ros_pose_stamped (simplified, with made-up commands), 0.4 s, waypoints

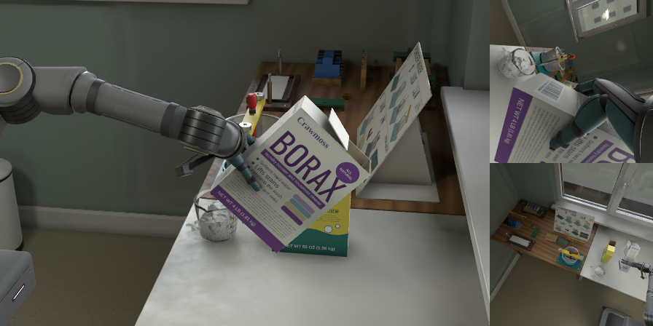R 554 333 241, 43 31 -85, -13 95 28, 65, tips 8 -11 102, 23 69 107, 4 65 105. Base. Camera 748 -875 821, -16 89 -42, 99 17 -1
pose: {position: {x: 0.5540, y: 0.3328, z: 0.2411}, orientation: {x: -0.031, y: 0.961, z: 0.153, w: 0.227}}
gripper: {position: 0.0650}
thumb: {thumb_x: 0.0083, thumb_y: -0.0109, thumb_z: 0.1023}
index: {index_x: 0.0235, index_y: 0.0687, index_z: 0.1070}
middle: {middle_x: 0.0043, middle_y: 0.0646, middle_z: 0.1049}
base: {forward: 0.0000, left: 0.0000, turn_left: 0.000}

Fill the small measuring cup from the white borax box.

pose: {position: {x: 0.6102, y: 0.3312, z: 0.1924}, orientation: {x: -0.039, y: 0.947, z: 0.151, w: 0.282}}
gripper: {position: 0.0503}
thumb: {thumb_x: 0.0074, thumb_y: 0.0047, thumb_z: 0.1048}
index: {index_x: 0.0214, index_y: 0.0545, index_z: 0.1063}
middle: {middle_x: 0.0042, middle_y: 0.0516, middle_z: 0.1009}
base: {forward: 0.0001, left: -0.0003, turn_left: 0.000}
